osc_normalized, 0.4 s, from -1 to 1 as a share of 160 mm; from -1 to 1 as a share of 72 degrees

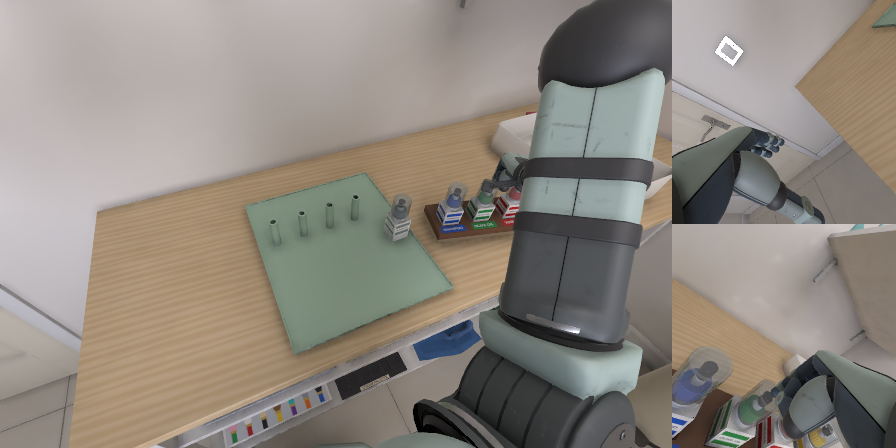R 370 -627 141, 29 -17 -94, 66 -68 32, 0, tips 18 37 67, 14 41 105, 5 37 62, -8 33 56. L 456 329 203, 0 0 -100, -100 0 0, 81, tips 13 10 103, 18 -89 104, 3 -89 105, -11 -90 102. Base. Head -33 48. Camera 115 -39 600, 56 -36 -75, -54 -84 0

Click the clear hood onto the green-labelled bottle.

[0.003, -0.001, 0.021, 0.000, 0.000, 0.000, 1.00, 0.000, 0.000, 0.000, 0.000, 0.000, 0.000, 0.000, 0.000, 0.000, 0.000, 0.000, 0.000, 0.000, 0.000, 0.000, 0.000, 0.000, 0.000, -1.00, 0.000, 0.000, 0.000, 0.000, 0.000, 0.000, 0.000, 0.000, 0.000, 0.000, 0.000, 0.000, 0.000, 0.000, 0.000, 0.000, 0.000]
